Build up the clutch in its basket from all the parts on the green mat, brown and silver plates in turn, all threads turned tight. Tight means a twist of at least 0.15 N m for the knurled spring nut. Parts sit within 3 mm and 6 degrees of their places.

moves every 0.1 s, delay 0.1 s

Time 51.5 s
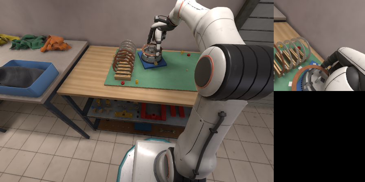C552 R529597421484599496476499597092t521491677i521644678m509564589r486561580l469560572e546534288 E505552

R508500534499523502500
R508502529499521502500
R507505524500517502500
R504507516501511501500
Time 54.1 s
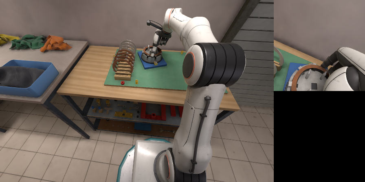C552 R529608443477597502517502599092t521491677i521644678m509564589r486561580l469560572e542537304 E505552

Rt500499500i500499500
Ri500501500
Rt499500500i500502499
Rt500501500i500504499
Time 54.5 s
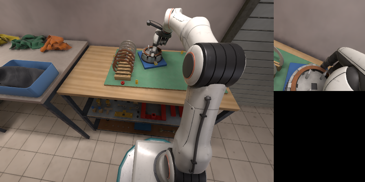C552 R529608443477597502517502599095t521487676i522643678m509564589r486561580l469560572e542537304 E505552

Rt500499500i500505499
Ri500507498
hold
Rt500499500i500502500m500499505r500498503l500499502
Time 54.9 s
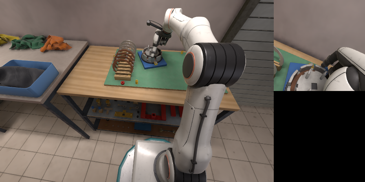C552 R529608443477597502517502599099t521486676i522650676m509564589r486561580l469560572e542537304 E505552

Rt500499499i500499500m500499508r500497509l501497507
Rt500499500m500500508r500499507l500498504
Rt500499500m500500509r500499504l501498507
Rm500499507r500500503l501499506
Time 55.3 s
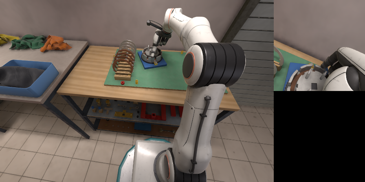C552 R529608443477597502517502599097t521485675i522644678m509563598r486558587l469557578e542537304 E505552

Ri500506498l501498504
Ri500507498r500500503l501500502
Ri500507497r500500503
Ri500503499
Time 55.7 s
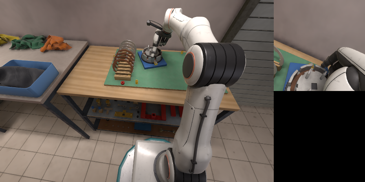C552 R529608443477597502517502599100t521484675i522649676m509562604r486558591l470556584e542537304 E505552

Ri500499500m500500501r500499502
Ri500498501l500500501
Rm500500501
Rr500500501
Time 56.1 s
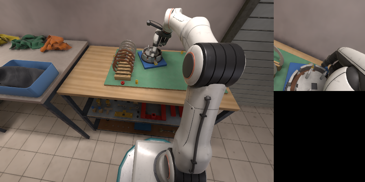C552 R529608443477597502517502599100t521484675i522649676m509562605r486557593l470556584e542537304 E505552

hold
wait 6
R501495499
R500490499
R500482499
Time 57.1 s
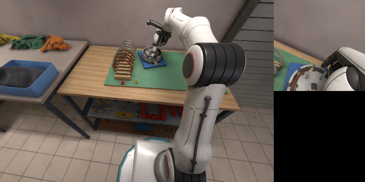C552 R529606443477597502517502598099t521484675i522649676m509562605r486557594l470556585e542537304 E505552

R499476499500499500500
R496469498501496498500
R492466496503493497500
R485468494505488495500
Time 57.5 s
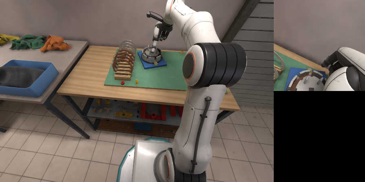C552 R527594442480598503512500599099t521484675i522649676m509562605r486557594l470556585e541536303 E505552

R479476492506482493500
R472486490507476491500
R468493488509473489500
R466498487510472489500
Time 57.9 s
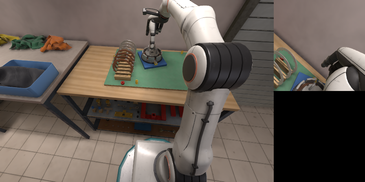C552 R520591435492599509477489597099t521484675i522649676m509562605r486557594l470556585e543537294 E505552

R465499486510471489500
R466501486510470489500
R466501486510470489500
R466501485510470489500
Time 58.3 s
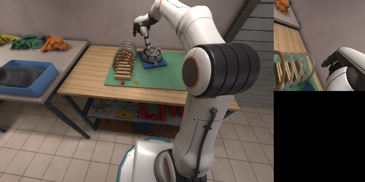C552 R507591430503598522439484578099t521484675i522649676m509562605r486557594l470556585e541536291 E505552

R467501485510470489500
R467501486509470489500
R468502486509471489500
R472505487508474490500
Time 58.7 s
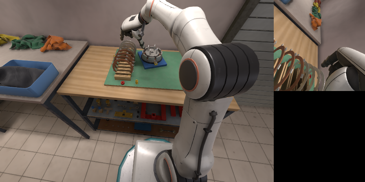C552 R492591425507592539409490540099t521484675i522649676m509562605r486557594l470556585e539535289 E505552

R477508489507478492500
R484511493504485495500
R491512495502491497500
R497510497501496499500
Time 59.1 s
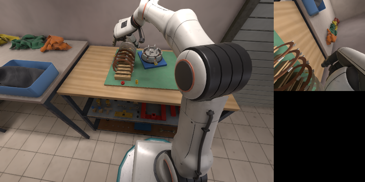C552 R483595422505586550401499511099t521484675i522649676m509562605r486557594l470556585e537535290 E505552

R500507498
R501503499
hold
hold
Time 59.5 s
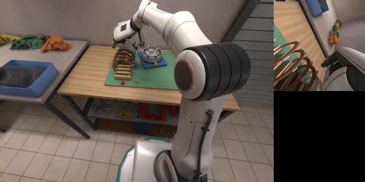C552 R482598422504586550400499510099t521484675i522649676m509562605r486557594l470556585e537535290 E505552

hold
R501501499
R500504499
R500509499
R500512500500499500500
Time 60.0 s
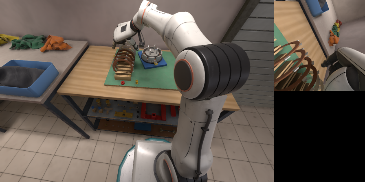C552 R482600422504586550400499510099t521484675i522649676m509562605r486557594l470556585e537536290 E505552

R500516501
R500518502
R501518503
R501515504500500500500
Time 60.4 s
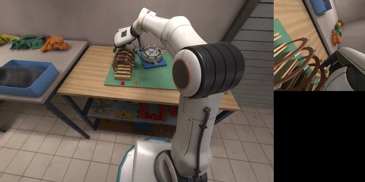C552 R482608423504587550400499509099t521484675i522649676m509562605r486557594l470556585e536537293 E505552

R501512504
R501509502
R501504501
R501501500
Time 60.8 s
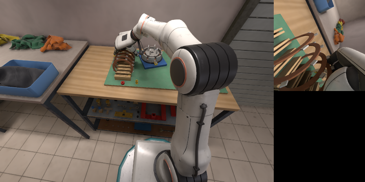C552 R478609429504587550400499509099t521484675i522649676m509562605r486557594l470556585e532534299 E505552

R501500500
hold
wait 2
Rt500509501
hold
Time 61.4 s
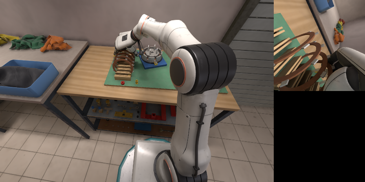C552 R482613425504587550400499509097t521487676i522649676m509562605r486557594l470556585e536538295 E505552

Rt500508501
Rt500502501i500497501
Rt500505502i500492503m500500498r500501498l500500498
Rt500511502i500488503m500500495r500500496l501500496
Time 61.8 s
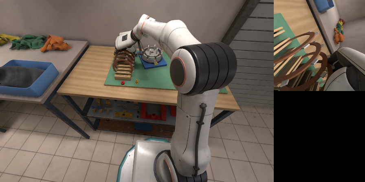C552 R482613425504587550400499509090t521493677i521646677m509562605r486557593l470556584e536538295 E505552

Rt501514502i500488503r500500496
Rt501515502m500500495r500500496l501501496
Ri500492502m500500496r500500496l501501496
Rm500500496r500500496
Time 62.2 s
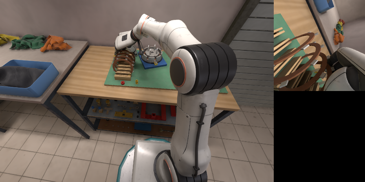C552 R482612425504587550400499509088t521493677i522642678m509562599r486557588l470557579e536538295 E505552

Rm500500496r500501496l500501497
Rm500500496r500501496l500501497
Rm500500496r500501496l500501497
R502499500m500501496r499501497l500501497
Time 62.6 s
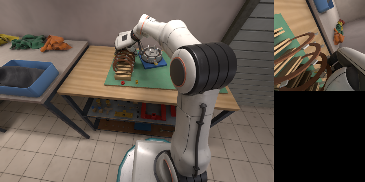C552 R482612425503587550400499509088t521493677i522642678m509562593r486558583l470558575e536538295 E505552

R502495500
R502490500i499493502m500502498r499502498l500501498
R502483499
R505476499
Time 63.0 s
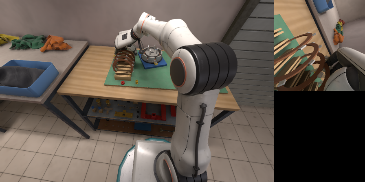C552 R482609425504587550400499509084t522498678i521641679m509564589r486560580l469559572e536537294 E505552

R509472499t500513501i500490502r500502499
R516470498i500491502
R525470497t500505499i501494501
R531471498498501502500t500503499i501496501
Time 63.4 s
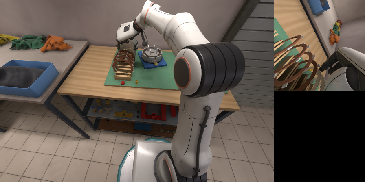C552 R489597425504586550400499509065t522511679i521630681m509564589r486561579l469559572e538536292 E505552

R533474499495504504500t499491498i500508497m500498516r500496515l501496513
R522484500t499496499i499509497
R508495500498501501500t499499499i499507497m500499512r500498511
Ri500506497
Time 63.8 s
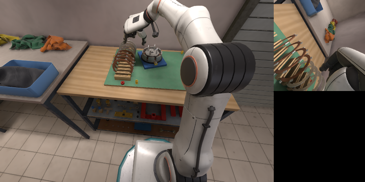C552 R498590425502589546401496512069t521507677i521632681m509562604r486557593l470555584e541536292 E505552

Rt500503500
Rt500504500
R501499499i500498499
Rt500503500i500495500
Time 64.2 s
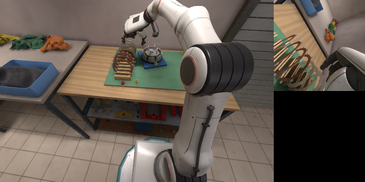C552 R498590425502589546401496512066t521512677i521636678m509562606r486557594l470555585e541536293 E505552

Rt500503500i500494500
Rt500489500i500498500
R501496498t500482500i500505500
R501494498t500479499i500512500
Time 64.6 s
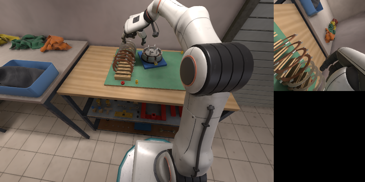C552 R498590425502589546401496512074t521503677i521633678m509562606r486557594l470555585e541536293 E505552

R501490499t500483498i500513499
R500488499i500508499
R500487499
R500487499i500501500
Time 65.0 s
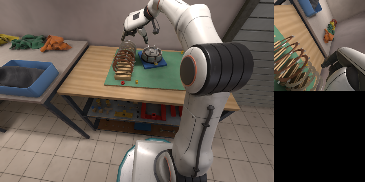C552 R498585425502589546401496512096t521486675i521646677m509562606r486557594l470555585e541537293 E505552

R501490499
R501494499
R501497499
hold
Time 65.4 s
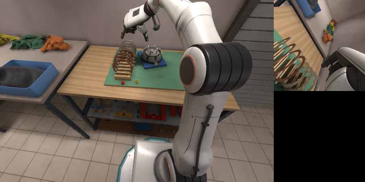C552 R498583425502589546401496512097t521486675i521647677m509562606r486557594l470555585e541537293 E505552

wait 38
R496501498
R490504497501499500500t500498500i500501500
R482509495502499499500
R476513493503499498500
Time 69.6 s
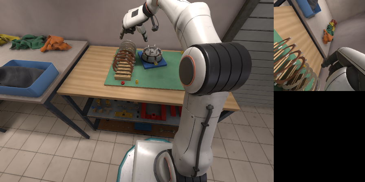C552 R495584424502589546401496512099t521485675i521648676m509562606r486557594l470555585e540537293 E505552

R473516493503498498500
R475519494
R483519496502499499500
R490516497
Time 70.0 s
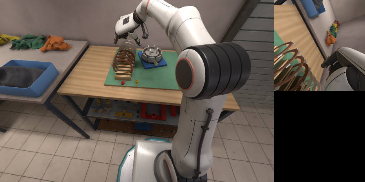C552 R483593422504587549400499510099t521484675i521646677m509562606r486557594l470555585e537536291 E505552

R497510497
R500506498
R501502499
R501500499
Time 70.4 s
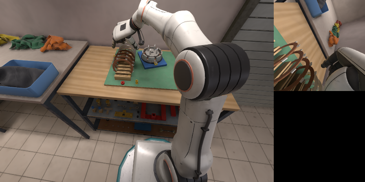C552 R482597422504586550400499509099t521484675i521646677m509562606r486557594l470555585e537536290 E505552

hold
hold
R501501499
R501503499
R501507500
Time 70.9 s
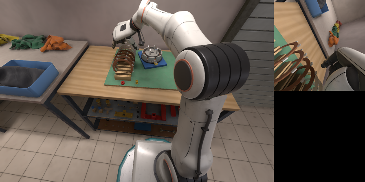C552 R482598422504586550400499509099t521484675i521646677m509562606r486557594l470555585e537536290 E505552

R501511500501500500500
R501514501
R501515502501500500500
R502516503
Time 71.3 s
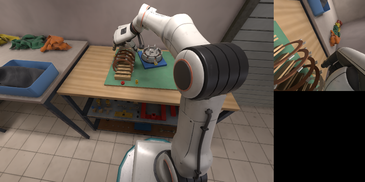C552 R482602422504586551400499509099t521484675i521646677m509562606r486557594l470555585e537536291 E505552

R502515503501500500500
R501513503
R501511503
R501508503
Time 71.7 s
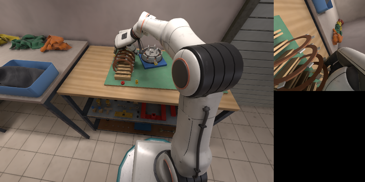C552 R482610424504586551400499509099t521484675i521646677m509562606r486557594l470555585e536537293 E505552

R501505502
R501502501
R501501500
hold
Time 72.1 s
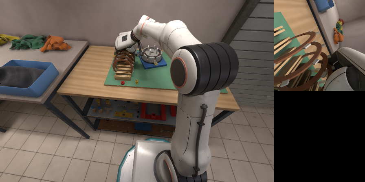C552 R482613425504586552400499509099t521484675i521646677m509562605r486557594l470555585e536537294 E505552

hold
Ri500503499
hold
Rt500503501i500497501
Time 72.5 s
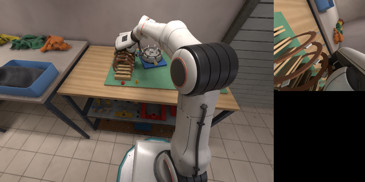C552 R482613426504585552400499509100t521484675i521648676m509562605r486557594l470555585e536537294 E505552

Rt500505502
Ri500495501
Rt500505501i500501500
Rt500506500
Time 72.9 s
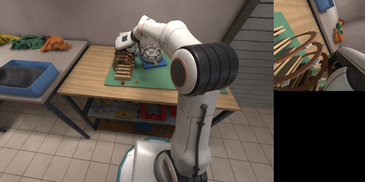C552 R482613426504585552400499509092t521489676i521644677m509562605r486557594l470555585e536537294 E505552

Rt500502501i500497501
Rt500507502i500488503m500500498r500500498l500500499
Rt500514503i500483504m500499495r500500496l501500496
Rt501520503i501481503r500500496l501501496
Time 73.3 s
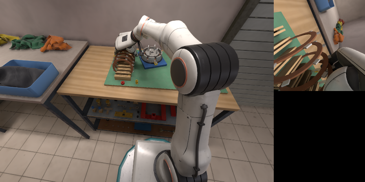C552 R482613426504585552400499509091t521490677i521641678m509562604r486557593l470555584e536537294 E505552

R501501500m500500495r500500496l501501496
Rt500519503m500500495r500500496l501501496
Ri500482503r500500496
Rm500500496r500501496l500501497
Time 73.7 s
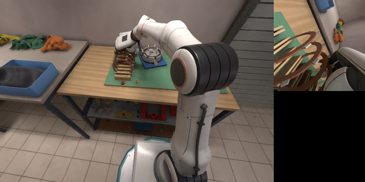C552 R482613426504585552400499509088t521491677i521640678m509561597r486557587l470557578e536537294 E505552

Rm501500496r500501496l500501497
hold
R501500500m500500496r499501496l500501497
hold
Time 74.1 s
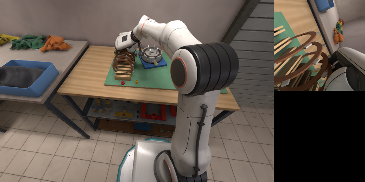C552 R482613426504585552400499509088t521491677i521640678m509562593r486558582l470558574e536537294 E505552

Rm500501497r499502498l500501498
R501499500
R501498500m500502498r500502499l500501499
R501496500
R501494500
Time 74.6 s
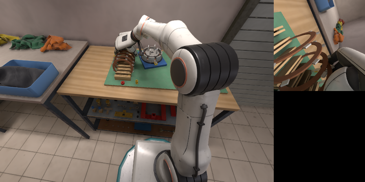C552 R482613426504585552400499509089t521492677i521640678m509564590r486560580l469560572e536537294 E505552

R501492500
R501491499
R501492499
R501496499
